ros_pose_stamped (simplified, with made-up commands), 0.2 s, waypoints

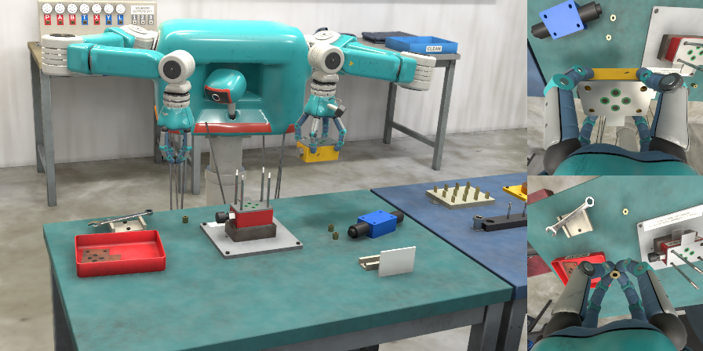R 447 -188 195, -1 -1 -100, 76 66 -1, 7, tips 0 -10 123, 11 0 123, 0 11 123, -12 0 123. L 404 169 212, 0 0 -100, 85 -52 0, 76, tips 0 45 123, 45 0 123, 0 -44 123, -44 0 123. Base. Camera 1977 -307 707, -92 20 -34, 19 98 5
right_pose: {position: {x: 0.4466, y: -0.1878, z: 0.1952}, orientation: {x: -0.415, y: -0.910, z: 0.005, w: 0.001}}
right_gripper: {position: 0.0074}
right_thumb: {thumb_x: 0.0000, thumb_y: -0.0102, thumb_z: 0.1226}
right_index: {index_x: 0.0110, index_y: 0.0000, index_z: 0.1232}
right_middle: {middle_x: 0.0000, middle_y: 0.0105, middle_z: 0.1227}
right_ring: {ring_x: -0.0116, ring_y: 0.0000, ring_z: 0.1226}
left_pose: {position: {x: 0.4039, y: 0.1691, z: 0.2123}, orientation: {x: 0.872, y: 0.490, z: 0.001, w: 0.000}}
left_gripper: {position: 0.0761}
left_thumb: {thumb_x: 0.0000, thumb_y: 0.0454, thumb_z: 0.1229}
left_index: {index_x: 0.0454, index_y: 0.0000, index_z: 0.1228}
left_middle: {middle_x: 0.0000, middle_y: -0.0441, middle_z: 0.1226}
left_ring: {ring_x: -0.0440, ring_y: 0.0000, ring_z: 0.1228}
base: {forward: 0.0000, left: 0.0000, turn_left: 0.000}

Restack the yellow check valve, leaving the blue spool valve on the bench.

right_pose: {position: {x: 0.4465, y: -0.1881, z: 0.1951}, orientation: {x: -0.415, y: -0.910, z: 0.005, w: 0.001}}
right_gripper: {position: 0.0000}
right_thumb: {thumb_x: 0.0000, thumb_y: 0.0021, thumb_z: 0.1156}
right_index: {index_x: -0.0091, index_y: -0.0030, index_z: 0.1111}
right_middle: {middle_x: 0.0000, middle_y: -0.0070, middle_z: 0.1124}
right_ring: {ring_x: 0.0074, ring_y: -0.0030, ring_z: 0.1106}
left_pose: {position: {x: 0.4204, y: 0.1302, z: 0.2345}, orientation: {x: 0.873, y: 0.488, z: 0.000, w: 0.000}}
left_gripper: {position: 0.0611}
left_thumb: {thumb_x: 0.0000, thumb_y: 0.0086, thumb_z: 0.1103}
left_index: {index_x: -0.0067, index_y: 0.0000, index_z: 0.0979}
left_middle: {middle_x: 0.0000, middle_y: 0.0065, middle_z: 0.0979}
left_ring: {ring_x: 0.0059, ring_y: 0.0000, ring_z: 0.0989}
